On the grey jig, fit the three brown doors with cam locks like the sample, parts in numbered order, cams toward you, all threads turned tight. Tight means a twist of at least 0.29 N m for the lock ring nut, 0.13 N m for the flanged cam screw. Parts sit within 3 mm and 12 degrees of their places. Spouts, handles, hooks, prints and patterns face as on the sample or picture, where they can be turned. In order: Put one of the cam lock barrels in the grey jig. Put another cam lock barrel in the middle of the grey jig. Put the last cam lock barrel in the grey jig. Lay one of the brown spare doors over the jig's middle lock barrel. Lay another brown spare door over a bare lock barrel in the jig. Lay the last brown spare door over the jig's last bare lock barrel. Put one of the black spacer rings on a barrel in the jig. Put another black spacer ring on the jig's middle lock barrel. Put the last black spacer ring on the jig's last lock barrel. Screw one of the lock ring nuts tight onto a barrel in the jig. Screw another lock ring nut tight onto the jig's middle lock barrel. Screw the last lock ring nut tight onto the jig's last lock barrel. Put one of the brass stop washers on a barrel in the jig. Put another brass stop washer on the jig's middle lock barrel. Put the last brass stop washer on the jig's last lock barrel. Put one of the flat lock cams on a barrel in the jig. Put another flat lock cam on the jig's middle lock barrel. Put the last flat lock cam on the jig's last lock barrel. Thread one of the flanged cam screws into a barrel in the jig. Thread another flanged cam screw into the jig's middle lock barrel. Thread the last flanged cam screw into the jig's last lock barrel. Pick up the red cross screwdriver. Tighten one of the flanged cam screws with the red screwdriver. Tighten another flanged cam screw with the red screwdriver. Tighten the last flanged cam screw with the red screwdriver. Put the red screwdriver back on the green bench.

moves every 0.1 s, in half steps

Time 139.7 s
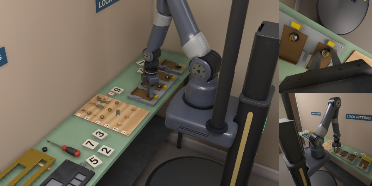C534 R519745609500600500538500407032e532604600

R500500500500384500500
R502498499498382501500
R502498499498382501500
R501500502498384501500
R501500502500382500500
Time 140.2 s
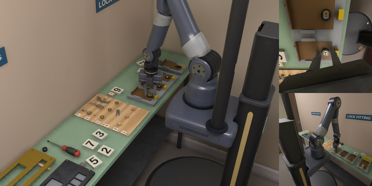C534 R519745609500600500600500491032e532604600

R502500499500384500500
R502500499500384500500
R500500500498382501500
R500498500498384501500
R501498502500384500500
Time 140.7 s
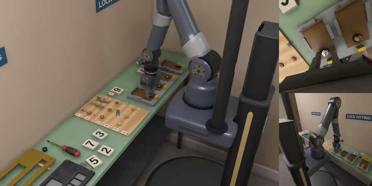C534 R519745609500600500554500584032e532604600

R503500500500384500500
R502500499498384501500
R500500500498384501500
R500500500500384500500
R500500500500382500500
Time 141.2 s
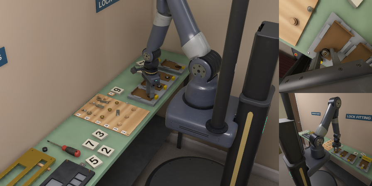C534 R519745609500600500451500587032e532604600

R502498499498384501500
R501498502498382501500
R501500502501382502500
R500500500501382502500
R502500499498416501500
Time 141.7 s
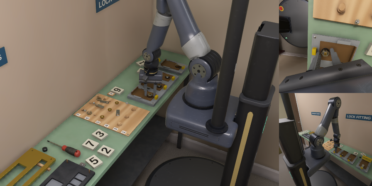C534 R519745609500600500400500496032e532604600

R502500499500462500500
R501500502500490500500
hold
hold
R502500499500502500468
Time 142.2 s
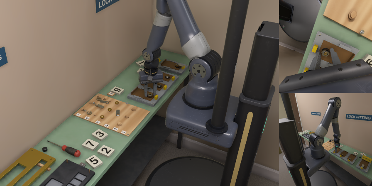C534 R519745610500600500402500479032e532604600

hold
R502500499500500500500
hold
hold
R500500500500528500500
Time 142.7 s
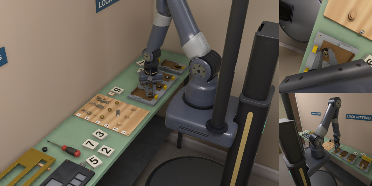C534 R519745609500600500402500479021e532604600

R500500500500572500500
R500500500500600500500
R500500500500606500500
R500500500502608499500
R500500500502608499500
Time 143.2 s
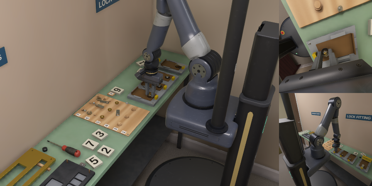C534 R519745609500600500420500560021e532604600

R500500500500606500500
R500500500500608500500
R500500500500608500500
R500500500500608500500
R500500500500608500500
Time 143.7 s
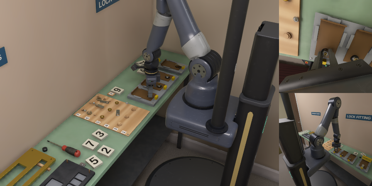C534 R519745609500600500507500600021e532604600

R500500500500610500500
R500500500500610500500
R500500500500608500500
R500500500500606500500
R500500500502608499500
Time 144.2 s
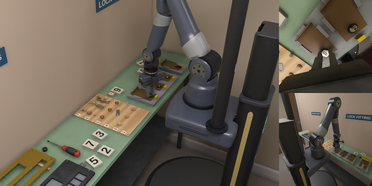C534 R519745609500600500589500546021e532604600

R500500500502608499500
R500500500500608500500
R500500500500608500500
R500500500500608500500
R500500500500610500500
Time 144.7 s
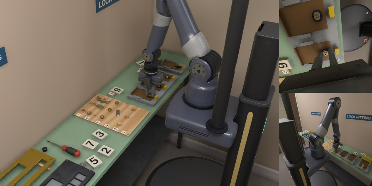C534 R519745609500600500587500451021e531604600

R500500500500610500500
R500500500500608500500
R500500500500610500500
R500500500500610500500
R500500500500608500500
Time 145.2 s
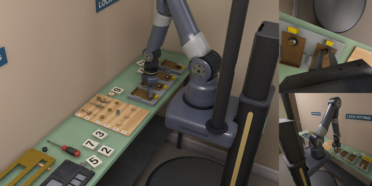C534 R519745609500600500504500400021e531604600

R500500500500580500500
R500500500500536500500
hold
hold
R500500500500500500511
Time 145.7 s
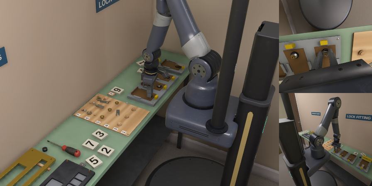C534 R519745609500600500468500405021e531604600

hold
hold
hold
R503500500500490500500
R503498500498448501500
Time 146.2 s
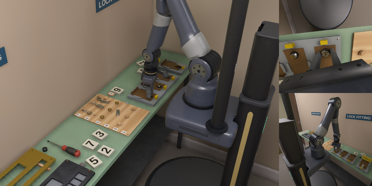C534 R519746610500600500470500404032e531604600

R502498499498406501500
R502498499500386500500
R500498500500382500500
R500498500498384501500
R500500500498382501500
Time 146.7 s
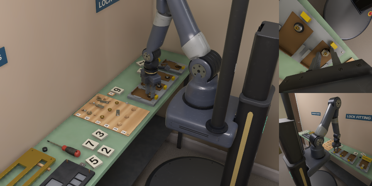C534 R519745609500600500564500423032e532604600

R503500500500382500500
R503500500500384500500
R500500500498382501500
R500500500498382501500
R500498500500384500500
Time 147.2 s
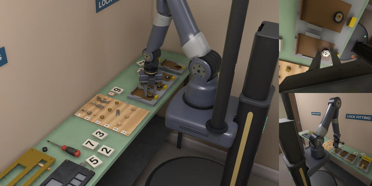C534 R519745609500600500598500521032e532604600

R502498499500382500500
R502500499498384501500
R501500502498382501500
R501500502500382500500
R500500500500384500500
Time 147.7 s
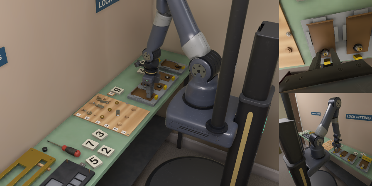C534 R519745610500600500527500596032e532604600

R502500499498382501500
R502498499498384501500
R502498499500384500500
R500500500500382500500
R501500502498382501500
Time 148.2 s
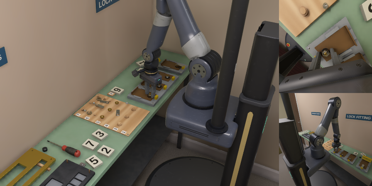C534 R519745609500600500427500568032e531604600

R501500502498384501500
R500500500500384503500
R500500500501392502500
R503500500500436500500
R502500499500478500500
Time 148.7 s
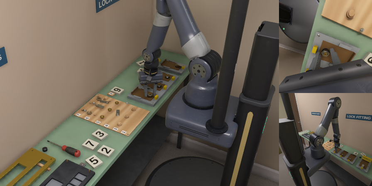C534 R519745609500600500402500482032e531604600

hold
hold
R501498502500500500468
hold
hold
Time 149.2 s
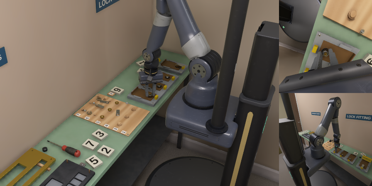C534 R519745610500600500402500481022e531604600

hold
R502500499500510500500
R502500499500550500500
R502502499500588500500
R502502499500604500500
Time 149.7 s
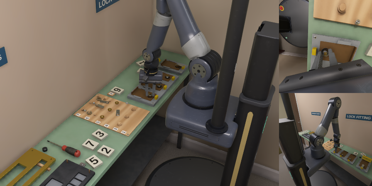C534 R519745610500600500401500515021e531604600

R500502500500600500500
R500500500500478500500
hold
hold
hold
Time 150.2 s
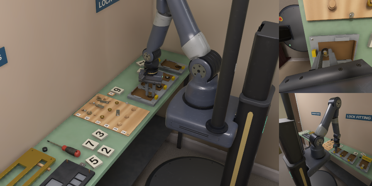C534 R519745610500600500403500526021e532604600

hold
R502500499500520500500
R502500499500538500500
R500500500500530500500
hold
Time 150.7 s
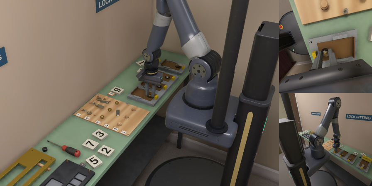C534 R519745609500600500409500541021e532604600

R500500500500504500500
hold
R500500500500502500511
hold
hold
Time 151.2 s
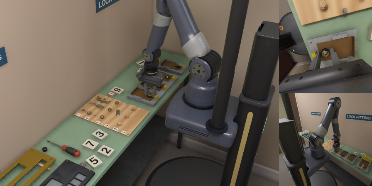C534 R519745609500600500410500543032e531604600

R503498500500502500500
hold
hold
R500500500
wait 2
R502486499
R499472498500502500500
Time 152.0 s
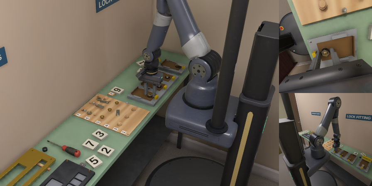C534 R519744609500600500410500543032e533603599

R484470492500514500500
R464476484500526500500
R441484473500534500500
R428492465500534500500
R415498460500534500500
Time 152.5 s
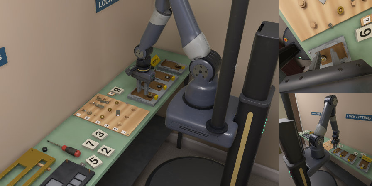C534 R507739604500600500422500563032e532600591

R407500456500534500500
R400500454500536500500
R403500454498536501500
R404500456498534501500
R404498456500534500500
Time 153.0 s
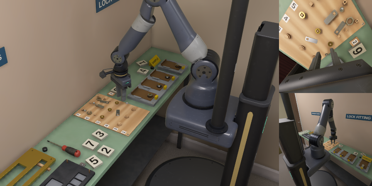C534 R481739591500600500447500585032e520606581

R401498455500536500500
R404500456500534503500
R408502458500534503500
R414506459500536500500
R428512465500536500500
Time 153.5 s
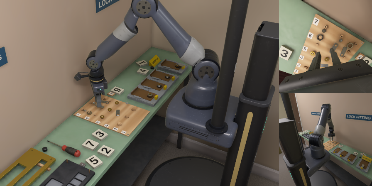C534 R455739579501600500477500597032e508615574

R444518474500534503500
R468520486500528503500
R488520494500522500500
R497512500500512500500
hold
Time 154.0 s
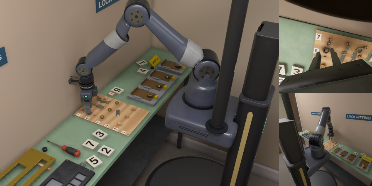C534 R447745575501600500500500600032e502622572

R501498502
hold
hold
hold
R504498502
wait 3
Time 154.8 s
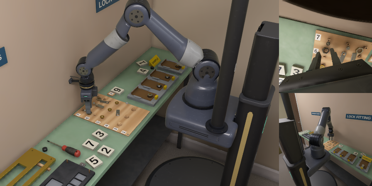C534 R447745576500600500500500600032e502622572

R503508500
R503518500
R501520502
R501516502
hold
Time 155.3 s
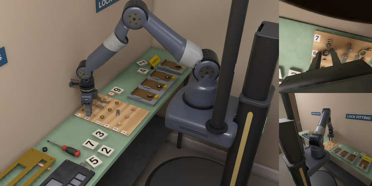C534 R447749576500600500500500600032e500625572

hold
R503498500500500500468
hold
hold
hold
hold
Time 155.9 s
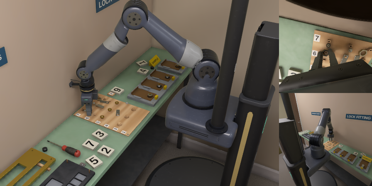C534 R447749576501600500500500600021e500625572

hold
hold
hold
R501484502
R504470502
R513458508498492501500
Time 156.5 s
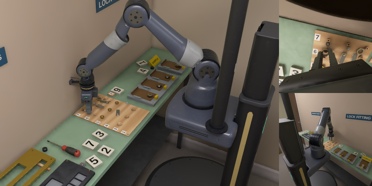C534 R447745576500600500499500600021e501623572

R527458517498482501500
R547464531500472500500
R565476542500464500500
R579486552500458500500
R588494557500452500500
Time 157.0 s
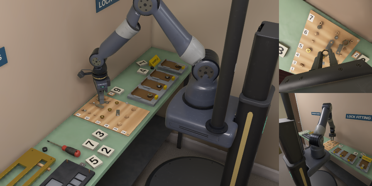C534 R463738586500600500468500595021e511612577

R593498561500450500500
R593498561500450500500
R592498559500450500500
R592498559500448500500
R592500559500448500500
